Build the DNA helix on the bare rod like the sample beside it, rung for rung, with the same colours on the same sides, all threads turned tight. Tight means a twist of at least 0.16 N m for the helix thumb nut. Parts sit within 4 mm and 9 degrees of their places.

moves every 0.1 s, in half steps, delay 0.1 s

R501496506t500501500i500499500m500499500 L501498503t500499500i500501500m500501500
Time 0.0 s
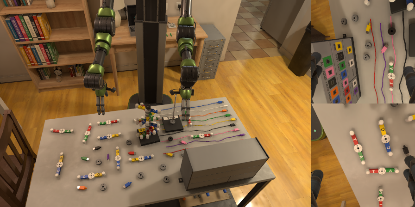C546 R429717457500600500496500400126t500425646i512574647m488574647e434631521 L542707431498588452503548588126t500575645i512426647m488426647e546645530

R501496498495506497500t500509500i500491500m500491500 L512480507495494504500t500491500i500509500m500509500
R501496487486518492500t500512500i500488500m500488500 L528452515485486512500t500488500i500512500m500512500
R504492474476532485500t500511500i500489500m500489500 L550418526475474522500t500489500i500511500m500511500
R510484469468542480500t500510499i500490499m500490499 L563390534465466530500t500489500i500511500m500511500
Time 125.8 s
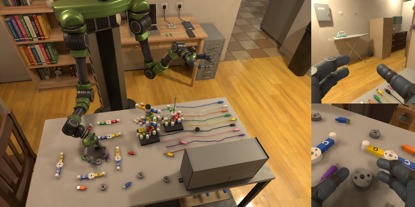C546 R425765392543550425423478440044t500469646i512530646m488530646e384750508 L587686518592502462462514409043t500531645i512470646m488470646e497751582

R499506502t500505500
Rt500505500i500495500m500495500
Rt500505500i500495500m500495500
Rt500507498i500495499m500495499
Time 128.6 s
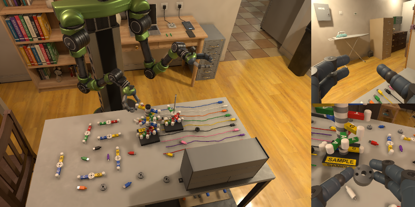C546 R471736472521550416409478465026t500477645i512518646m488523646e379754537 L587686518592502462462514409043t500531645i512470646m488470646e497751582

R583438602500506500500t500505499
R593426578500506500500t500502499i500501500m500494498
R601418553500504500500t500502500
R608412519500504500500m500495499
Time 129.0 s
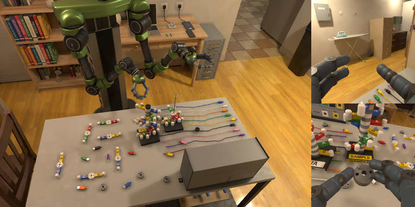C546 R486725489517550415408478469026t500477645i512518646m488523646e402752535 L587686518592502462462514409043t500531645i512470646m488470646e497751582

R608408491m500495499
R607408467501502498500t500504499
R604412453
R600416444t500503499
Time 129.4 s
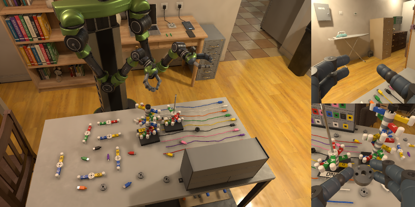C546 R506710487515550415407478470027t500477645i512519646m488523646e428742533 L587686519592502462462514409043t500531645i512470646m488470646e497751582

R593420440500500500500
R577434447t500504499i500499500m500494498
R557450457t500505499m500493498
R532470475t500506498i500498499m500492498
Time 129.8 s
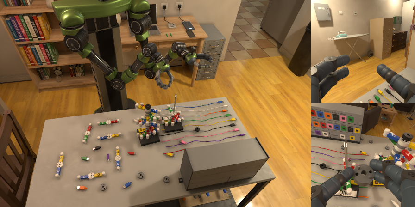C546 R522697477514550415407478471027t500477645i512518646m488523646e444731527 L587686518592502462462514409043t500531645i512470646m488470646e497751582

Rt500503499i500501500m500495499
Rt500502500
R497498501
hold
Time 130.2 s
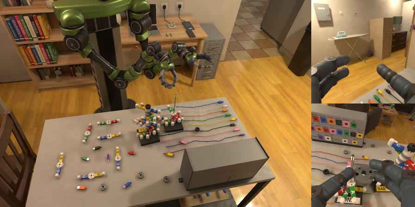C546 R525694475515550415407478471027t500477645i512518646m488523647e446729526 L587686519592502462462514409043t500531645i512470646m488470646e497751582

Rt500503499
hold
R496500500
hold
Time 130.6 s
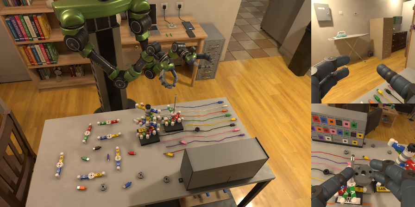C546 R525694475515550415407478471027t500477646i512519646m488523647e446729526 L587686518592502462462514409043t500531645i512470646m488470646e497751582

hold
R496498500
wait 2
R513500480
R528500458
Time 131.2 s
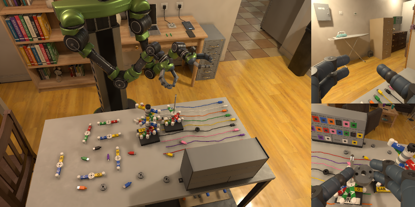C546 R525694475515550415407478471027t500477645i512519646m488523647e446729526 L587686518592502462462514409043t500531645i512470646m488470646e497751582

R540502442500498500500
R540502442
R530500455
R518500471499498497500
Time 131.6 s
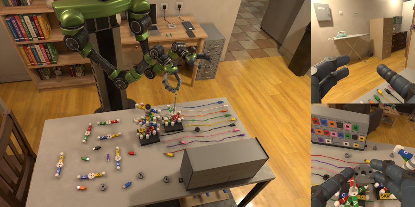C546 R532695466515550415407478470027t500477645i512519646m488523647e449725521 L587686518592502462462514409043t500531645i512470646m488470646e497751582

R506502487
R500508496
R497510501500498500500
R497508501
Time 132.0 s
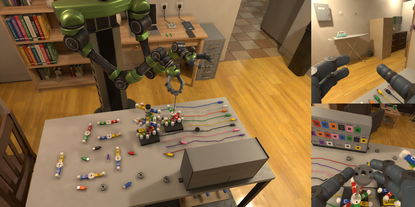C546 R533696463517550415407479469027t500477645i512519646m488523647e448725520 L587686519592502462462514409043t500531645i512470646m488470646e497751582

R497508501
R497506501
R497508501
R497506501
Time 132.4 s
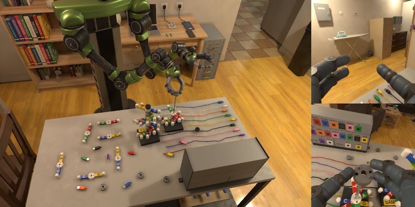C546 R534698463517550415407478469027t500477645i512519646m488523647e448726520 L587686518592502462462514409043t500531645i512470646m488470646e497751582

hold
hold
hold
R496520502
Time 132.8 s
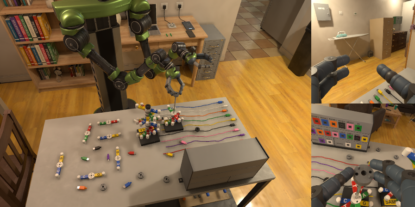C546 R534698463517550415407478469027t500477645i512519646m488523647e447726520 L587686518592502462462514409043t500531645i512470646m488470646e497751582

R496542502
R496574502
R497590501
R497604501
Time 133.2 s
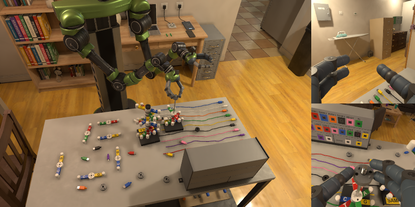C546 R534709463517550415407478469027t500477645i512519646m488523647e442731521 L587686519592502462462514409043t500531645i512470646m488470646e497751582

R497608501
R496606500
R497596501
R497574501
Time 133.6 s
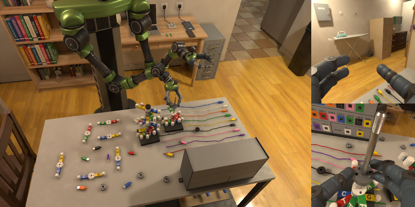C546 R533728463517550415407478469027t500477645i512519646m488523647e434738523 L587686518592502462462514409043t500531645i512470646m488470646e497751582

R497552501
R497532501
R497522501
R497516501
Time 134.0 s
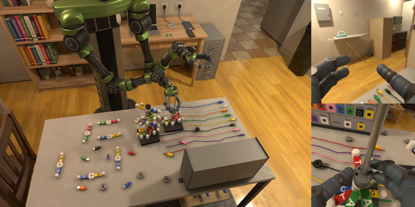C546 R533735463517550415407478469027t500477645i512519646m488523647e432740524 L587686518592502462462514409043t500531645i512470646m488470646e497751582

R497514501
R497510501
hold
R497500501
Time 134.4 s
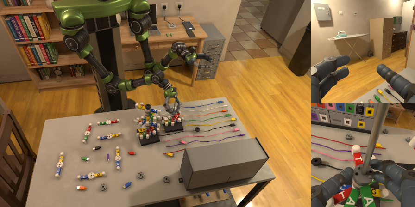C546 R533737463517550415407478469027t500477645i512519646m488523647e431740524 L587686519592502462462514409043t500531645i512470646m488470646e497751582

Rt500504499m500494498
Rt500505499i500499500
Rt500504499m500495499
R497498501t500501500m500498500
R497496501t500499500i500501500m500501500
Rt500497500i500503500m500502500
Rt500496500i500505500m500503500
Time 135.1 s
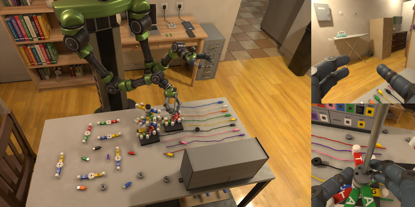C546 R533737463517550415407478469028t500476646i512518646m488524647e431740524 L587686519592502462462514409043t500531645i512470646m488470646e497751582

Rt500495500i500506500m500504500
R497496501i500507501m500504500
hold
Ri500504501
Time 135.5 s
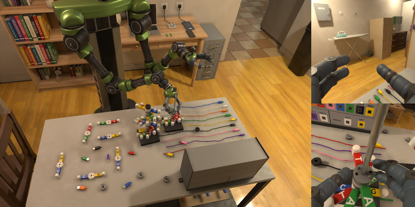C546 R533737463517550415407478469038t500471646i512525646m488528647e431740524 L587686518592502462462514409043t500531645i512470646m488470646e497751582

hold
R497494501t500498500i500503500m500502500
R497476505
R493456515m500501500
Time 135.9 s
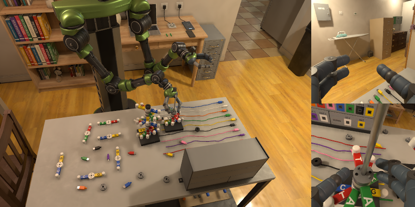C546 R533736463517550415407478469043t500469646i512529647m488530647e431740524 L587686518592502462462514409043t500531645i512470646m488470646e497751582

R488446542
R478448566500502500500
R445458570500510500500
R409468552500520500500
